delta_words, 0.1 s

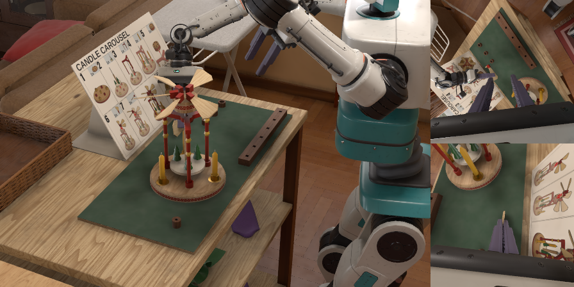R -103 1071 1806, -3 85 -52, -88 22 41, 2. L 109 828 1710, -36 89 27, 51 43 -75, 44. Base. Camera 1109, 0 53 85, 100 0 0

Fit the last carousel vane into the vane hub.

R up 7 tipaway 0 close 2 L right 0
